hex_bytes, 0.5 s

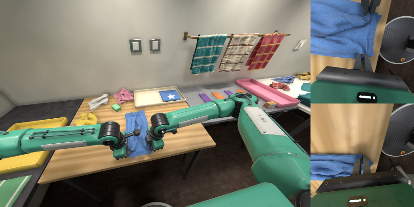R -21 544 298, -20 98 3, 39 11 -91, 7. L -144 544 270, 15 98 13, 17 11 -98, 7. Base. Head -12 38. Camera 1341, 0 62 78, 100 0 0

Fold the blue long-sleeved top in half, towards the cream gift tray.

7F377D6707C0802809FD284A78C67B7BA8137F1FB1800800800800800
